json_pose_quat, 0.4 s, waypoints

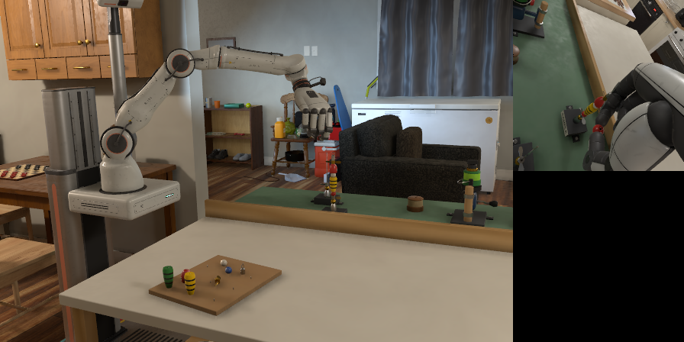R 705 312 246, -1 -1 -100, 80 -60 0, 2, tips 24 49 154, 26 82 156, 9 62 95, -14 59 84, -31 58 76. Base. Camera 1377 -1389 535, -47 86 -21, 88 47 -3
{"arm": {"position": [0.705, 0.312, 0.246], "rotation": [0.004, 0.896, 0.445, -0.006], "gripper": 0.002, "thumb": [0.024, 0.049, 0.154], "index": [0.026, 0.082, 0.156], "middle": [0.009, 0.062, 0.095], "ring": [-0.014, 0.059, 0.084], "little": [-0.031, 0.058, 0.076]}, "base": [0.000, 0.000, 0.000]}

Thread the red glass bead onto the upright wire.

{"arm": {"position": [0.698, 0.375, 0.228], "rotation": [0.004, 0.894, 0.449, -0.003], "gripper": 0.000, "thumb": [0.025, 0.052, 0.153], "index": [0.026, 0.079, 0.155], "middle": [0.009, 0.063, 0.095], "little": [-0.030, 0.057, 0.076]}}
